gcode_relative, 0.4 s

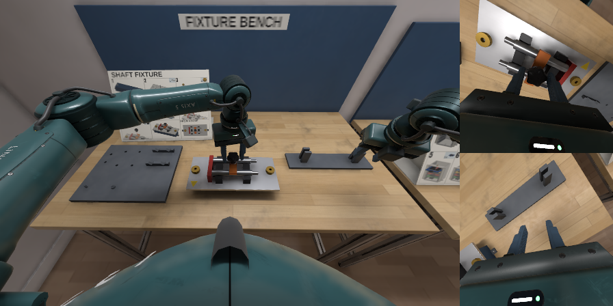R 431 -398 152, 37 -17 -91, -40 -92 1, 38. L 455 -10 120, 0 0 -100, -21 98 0, 44. Base. Head 0 46. Camera 110 0 491, 70 0 -72, 0 -100 0

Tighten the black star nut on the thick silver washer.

T2 G91 G1 X0.2 Y0.8 Z7.0 A0.0 B-0.3 C0.3 S44.5
